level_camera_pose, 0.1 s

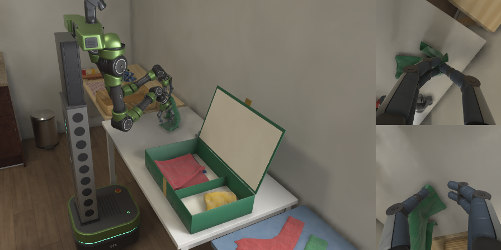R -106 1071 2057, 0 100 0, -97 0 -23, 37, tips 0 -28 145, 12 26 147, -12 26 146. L -102 997 2354, 13 99 6, 66 -13 74, 0, tips 0 10 144, 12 -3 147, -12 -3 146. Base. Camera 1185, 2 47 88, 100 -5 0
R473768764500600500403500477037t500500500i500500500m500500500 L474749838513599506566487574000t500500500i500500500m500500500 B500500500

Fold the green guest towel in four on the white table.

R474771769500600500401500489037t500500501i500501500m500501500 Lt500472483i500524486m500521488
